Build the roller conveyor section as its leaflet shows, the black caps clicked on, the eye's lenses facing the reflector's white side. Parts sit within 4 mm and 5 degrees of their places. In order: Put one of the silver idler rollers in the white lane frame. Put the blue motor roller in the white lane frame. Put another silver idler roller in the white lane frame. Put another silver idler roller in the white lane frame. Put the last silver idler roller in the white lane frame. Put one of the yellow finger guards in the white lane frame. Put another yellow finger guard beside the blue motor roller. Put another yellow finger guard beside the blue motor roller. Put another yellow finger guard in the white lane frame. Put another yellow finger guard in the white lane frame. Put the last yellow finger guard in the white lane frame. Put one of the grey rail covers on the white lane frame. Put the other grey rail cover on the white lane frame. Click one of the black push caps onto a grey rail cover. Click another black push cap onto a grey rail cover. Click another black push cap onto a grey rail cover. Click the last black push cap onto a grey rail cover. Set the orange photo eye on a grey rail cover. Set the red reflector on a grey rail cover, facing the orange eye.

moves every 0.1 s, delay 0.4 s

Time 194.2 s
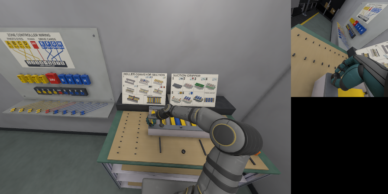C537 R508646364493600498417495556016t513525604i518554605m503554605e559562289

hold
Rt500518494i499487496
hold
R501503500
R501505500
R501507500
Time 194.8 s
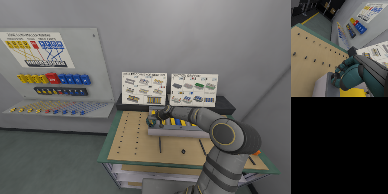C537 R508647364493600498417495556016t513525604i518554605m503554605e559562290

R501509500
R501510500
hold
hold
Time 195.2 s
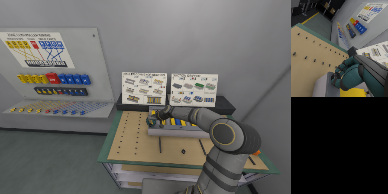C537 R508647364493600498417495556016t512525604i518553605m503554605e559562290

R500500501t503519494i499488496m501494499
hold
hold
hold
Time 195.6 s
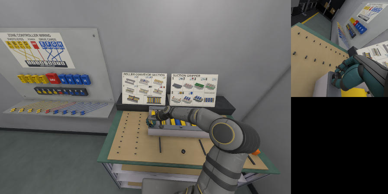C537 R508648364493600498417495556015t511526604i518553605m503554604e559563291

hold
hold
R501500500
R501499500
hold
R501499501
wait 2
R501498501
R501497501
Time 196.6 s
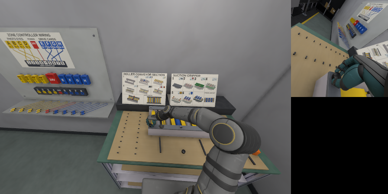C537 R508648364493600498417496556016t512526604i518553605m503555606e559562290

hold
R501497500
Rt502519493i499488496m501493497
hold
hold
R501499500
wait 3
R501499500
hold
hold
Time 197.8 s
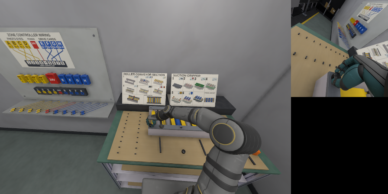C537 R509648364493600498415496553016t512526604i518554605m503555606e562563292

hold
Rt501513496i500491497m500494497
Rt500504499i500497499m500498499
Rt500499500i500501500m500501500
Rt500499500i499501500m500501500
Rt500498500i499502500m500502500
Rt500498500i500502500m500502500
Rt500497500i500503500m500503500
R500500500
Rm500501500
Ri500500499m501499500
R501498500t501497500i500502500m501501500
R503488499t501496500
R508479496
R520478488t500496500i500504500m500504500
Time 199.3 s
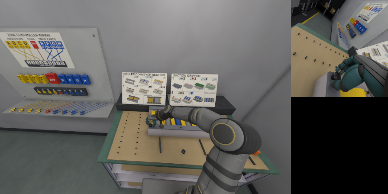C537 R508647364493600498417496556025t512521604i518559606m503560606e559562290

R533485479500500499500t500497500
R545495471
R553504467500500498500i500501500
R556511465500500498500
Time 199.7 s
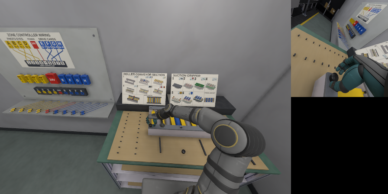C537 R511643363493600498415495553031t513517604i518561606m504561606e562560288

R557515464500500498500
R557517463500500498500
R556520464500500498500
R555521465500500498500
